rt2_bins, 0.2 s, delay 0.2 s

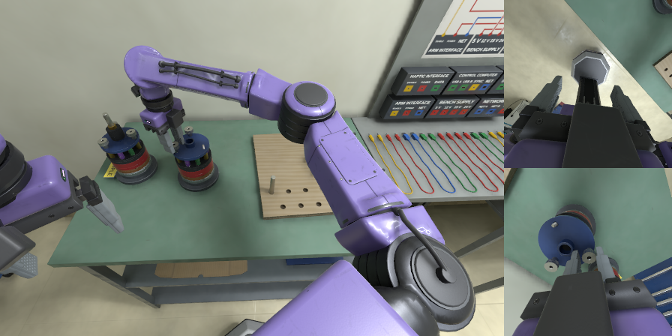R 614 -123 177, 0 0 -100, -48 88 0, 31. L 349 85 306, 0 0 -100, 0 -100 0, 94. Base. Head -34 49. Camera 115 -44 592, 55 -37 -75, -57 -83 0

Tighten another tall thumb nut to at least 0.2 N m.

0 128 128 128 128 128 132 170 128 128 128 128 128 128 0 128 128 128 128 128
